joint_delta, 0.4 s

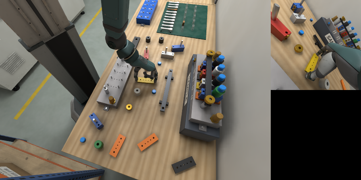R joints -22 82 109 -49 -16, 454 163 15, 10 -14 -99, 83 56 0, 50, tips 15 3 124, 15 93 125, 6 43 71. Torso joints 884. Base. Camera 679 -115 524, -37 34 -86, 73 68 -5

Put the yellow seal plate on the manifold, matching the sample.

R500481518498500485t500503500i500496500m500500500
